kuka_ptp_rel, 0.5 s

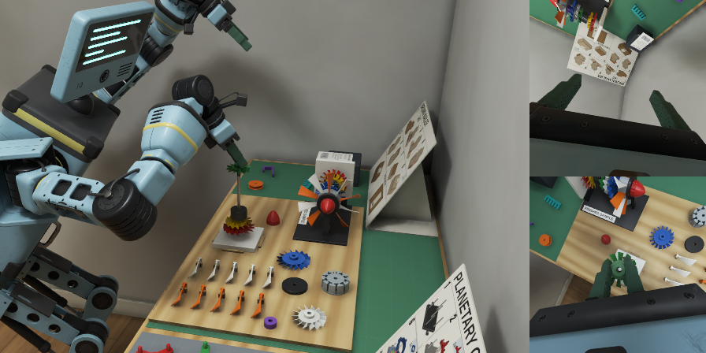R joints 130 47 -56 106 -98 99 38, 569 -229 1031, 50 17 -85, 31 -95 -1, 21. L joints 166 6 -73 56 -103 101 -131, 603 48 1267, 71 0 -71, 0 100 0, 110. Torso joints 261. Base. Camera 493 -1432 1503, 11 91 -39, 99 -11 2

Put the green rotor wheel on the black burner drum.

R: PTP_REL {A1 -1.42, A2 0.58, A3 -0.28, A4 1.29, A5 -0.78, A6 -1.08, A7 0.44}
R: GRIP(0.0)
